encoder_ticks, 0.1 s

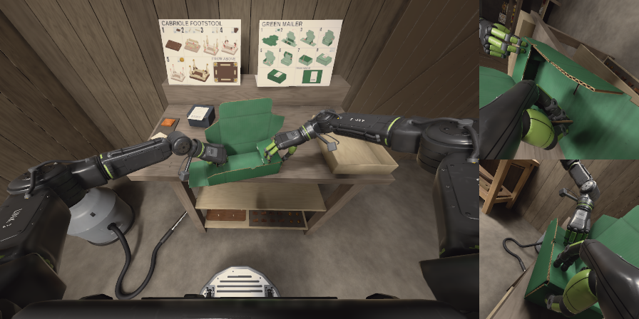R joints 93 37 -120 66 -14 61 78, 520 -146 929, -3 29 -96, -13 95 29, 45, tips 15 17 124, 24 76 125, 6 78 124, -10 41 62, -21 40 56. L joints 68 40 -84 91 84 -39 -55, 541 84 879, 44 -1 -90, 3 100 0, 0, tips 13 -33 124, 22 -43 123, 5 -46 122, -10 -44 55, -22 -42 51. Torso joints 442. Base. Head 0 49. Camera 97 -1 1409, 66 0 -75, 0 -100 0
3107,2467,677,2801,1883,2748,2936,45,15,17,124,24,76,125,6,78,124,-10,41,62,-21,40,56,2823,2499,1089,3083,3007,1604,1420,0,13,-33,124,22,-43,123,5,-46,122,-10,-44,55,-22,-42,51,442,0,0,2048,2047,2603

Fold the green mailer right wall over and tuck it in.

3100,2460,672,2794,1877,2743,2936,30,16,23,123,24,71,125,6,76,125,-10,41,62,-21,40,56,2812,2496,1087,3069,3023,1604,1402,0,21,-74,102,17,-28,114,5,-34,114,-10,-44,56,-21,-41,51,441,0,0,2048,2048,2601
